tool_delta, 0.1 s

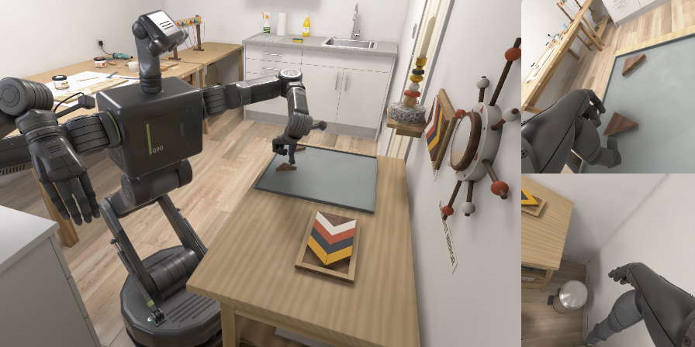R -360 405 534, 0 100 0, 71 0 -71, 96, tips 15 -12 123, 21 106 124, 4 106 125, -13 107 122, -28 104 102. L 115 609 1089, 0 100 0, 35 0 -94, 30, tips 16 -16 107, 16 -78 107, 6 -44 74, -10 -40 66, -21 -39 59. Base. Camera 663, 1 53 85, 100 -2 0

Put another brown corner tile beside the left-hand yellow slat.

R500500500500500500500 L503483515500500519499t500500500i500500500m500500500r500500500l500500500 B500500500
